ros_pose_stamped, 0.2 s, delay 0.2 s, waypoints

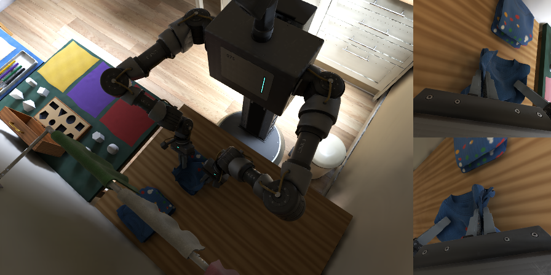R 491 -73 862, 53 30 -79, -1 -93 -36, 8. L 493 50 861, 53 -31 -79, -1 -93 36, 7. Base. Camera 618 267 1949, -25 -28 -93, -60 79 -8
right_pose: {position: {x: 0.4910, y: -0.0725, z: 0.8619}, orientation: {x: -0.945, y: 0.056, z: -0.271, w: 0.173}}
right_gripper: {position: 0.0076}
left_pose: {position: {x: 0.4932, y: 0.0505, z: 0.8613}, orientation: {x: 0.944, y: 0.048, z: 0.274, w: 0.177}}
left_gripper: {position: 0.0066}
base: {forward: 0.0000, left: 0.0000, turn_left: 0.000}

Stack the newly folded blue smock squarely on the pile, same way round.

right_pose: {position: {x: 0.4947, y: -0.0747, z: 0.8738}, orientation: {x: -0.945, y: 0.054, z: -0.273, w: 0.170}}
right_gripper: {position: 0.0077}
left_pose: {position: {x: 0.4975, y: 0.0476, z: 0.8741}, orientation: {x: 0.945, y: 0.046, z: 0.273, w: 0.171}}
left_gripper: {position: 0.0071}
base: {forward: 0.0001, left: 0.0000, turn_left: -0.001}
